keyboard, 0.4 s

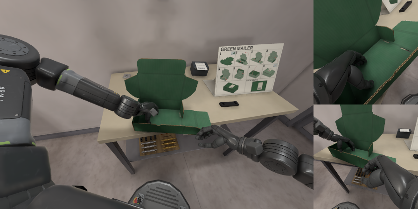R 181 446 204, -67 74 1, -11 -11 99, 14, tips 15 33 124, 21 62 126, 4 61 125, -12 62 121, -28 64 110. L -23 486 353, 20 98 -4, -39 4 -92, 64, tips 15 -7 124, 21 -87 126, 4 -86 125, -12 -88 121, -28 -90 109. Base. Head 13 45. Camera 1384, -1 73 68, 100 1 0

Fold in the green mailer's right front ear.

R> a2 f10 w52 e3 l5 L> x1
